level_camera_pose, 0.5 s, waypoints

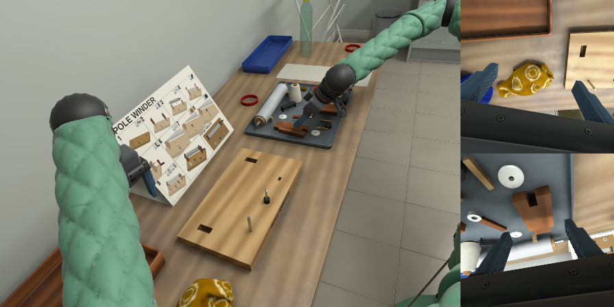R 171 657 962, -48 82 31, -54 0 -84, 78. L -266 454 416, 0 100 0, 69 0 73, 110. Base. Camera 732, -9 63 77, 99 13 0
R543664490452582531446500416078 L434613354500600500569500573110 B500500500

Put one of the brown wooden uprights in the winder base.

R542667491452582531446500416078
